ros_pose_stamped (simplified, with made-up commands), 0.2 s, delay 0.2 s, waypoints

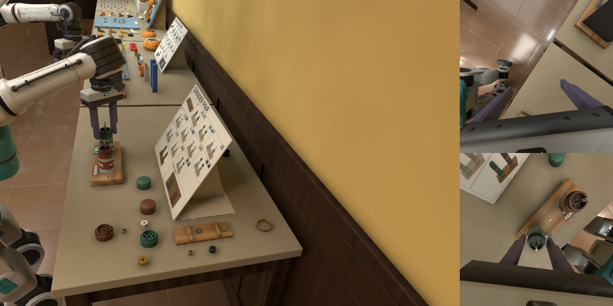R 416 7 94, 0 0 -100, -97 -25 0, 57. L 420 300 183, 0 0 -100, 93 37 0, 128. Base. Camera 74 -1070 693, 56 65 -51, 79 -60 11
right_pose: {position: {x: 0.4156, y: 0.0069, z: 0.0940}, orientation: {x: 0.790, y: -0.614, z: 0.001, w: 0.001}}
right_gripper: {position: 0.0565}
left_pose: {position: {x: 0.4201, y: 0.2998, z: 0.1832}, orientation: {x: 0.561, y: 0.828, z: -0.002, w: 0.000}}
left_gripper: {position: 0.1280}
base: {forward: 0.0000, left: 0.0000, turn_left: 0.000}

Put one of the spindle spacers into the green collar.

right_pose: {position: {x: 0.4162, y: 0.0076, z: 0.1183}, orientation: {x: 0.789, y: -0.614, z: 0.001, w: 0.001}}
base: {forward: 0.0005, left: 0.0000, turn_left: 0.000}
